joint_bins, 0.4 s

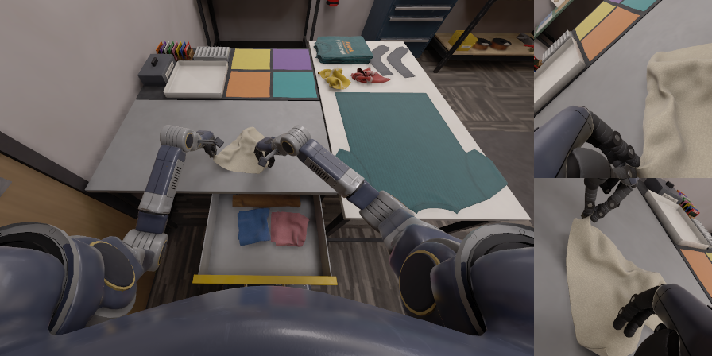R joints 22 42 -69 82 36 -60 5, 526 8 831, 0 0 -100, 74 67 0, 36, tips 15 21 124, 24 72 125, 6 72 125, -10 40 66, -21 39 60. L joints 42 29 -50 89 19 -71 7, 558 224 843, 0 0 -100, -100 8 0, 0, tips 15 -41 125, 25 -50 126, 7 -50 125, -10 -43 56, -22 -42 51. Torso joints 593. Base. Head 0 60. Camera 100 1 1437, 50 0 -87, 0 -100 0

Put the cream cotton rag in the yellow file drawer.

128 128 123 118 132 139 121 95 128 128 128 128 128 128 128 128 128 128 128 128 128 128 128 128 128 128 128 128 127 128 0 128 128 128 128 128 128 128 128 128 128 128 128 128 128 128 127 128 128 128 128 128
